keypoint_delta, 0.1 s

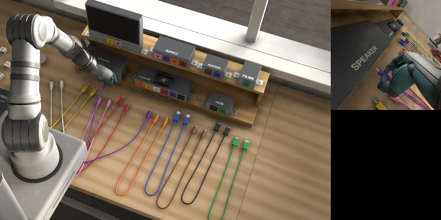R -157 1344 1016, 4 99 11, 93 0 -36, 1, tips 15 29 90, 16 46 92, 5 38 53. Base. Camera 2160, 3 83 56, 100 -4 0

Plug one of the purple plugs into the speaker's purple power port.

R501499504504501498495501502t502519489i504483486m500500500 B500500500
